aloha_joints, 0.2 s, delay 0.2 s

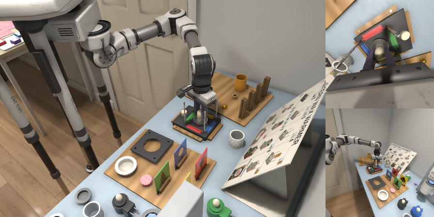R joints -42 94 89 119 85 89 59, 646 -131 72, 0 0 -100, -70 71 0, 27. Torso joints 591. Base. Camera 647 -860 754, -15 73 -66, 99 13 -8
[-0.728, 1.649, 1.554, 2.072, 1.491, 1.545, 1.022, 0.24, 0.591, 0.000, 0.000, 0.000]

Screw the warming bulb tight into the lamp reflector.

[-0.726, 1.635, 1.546, 2.073, 1.505, 1.563, 1.913, 0.21, 0.591, 0.000, 0.000, 0.000]
